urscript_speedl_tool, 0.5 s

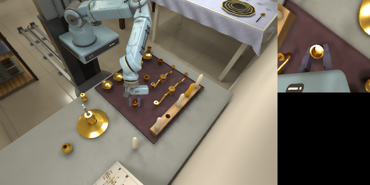R -21 620 371, 2 85 -53, -100 -1 -5, 27. Camera 684, 2 82 58, 100 -2 0

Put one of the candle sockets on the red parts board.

speedl(in_tool([0.013, 0.001, 0.036, 0.00, -0.02, 0.00]), a=5)
rq_move(254)
